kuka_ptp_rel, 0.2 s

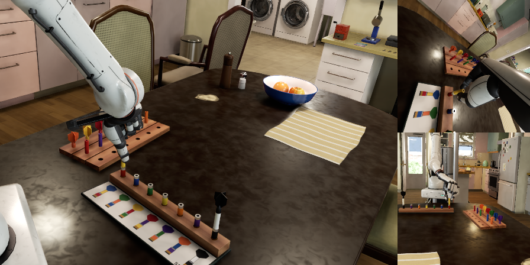R joints -15 1 141 71 37 -150, 450 230 112, 28 4 -96, 14 99 8, 1, tips 21 51 177, 23 83 178, 10 64 89, -15 61 79, -31 59 72. Torso joints 460. Camera 102 -638 659, 50 74 -45, 85 -51 11

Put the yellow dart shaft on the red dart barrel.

PTP_REL {A1 -0.22, A2 -1.35, A3 -0.14, A4 -1.75, A5 0.33, A6 2.22}
GRIP(6.5)
SET_thumb({thumb_x -0.1, thumb_y -5.0, thumb_z 0.0})
SET_index({index_x -0.9, index_y 4.6, index_z 0.0})
SET_middle({middle_x 0.0, middle_y 0.0, middle_z 1.6})
SET_ring({ring_x 0.2, ring_y -0.8, ring_z 1.2})
SET_little({little_x -0.4, little_y -0.5, little_z 1.0})
